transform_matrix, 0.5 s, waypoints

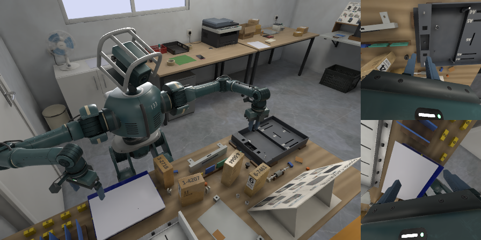R 296 -312 987, 0 0 -100, -76 -65 0, 110. L 345 523 984, -2 4 -100, 26 96 4, 25. Base. Camera 865 -221 1673, -69 39 -61, 51 86 -2
right matrix: 0.652 -0.758 -0.004 0.296 -0.758 -0.652 0.000 -0.312 -0.003 0.003 -1.000 0.987; gripper: 0.110
left matrix: -0.965 0.263 -0.016 0.345 0.262 0.964 0.043 0.523 0.027 0.038 -0.999 0.984; gripper: 0.025
base: 0.000 0.000 0.000

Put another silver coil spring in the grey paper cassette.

left matrix: -0.817 0.575 -0.038 0.430 0.571 0.817 0.081 0.411 0.078 0.044 -0.996 0.985
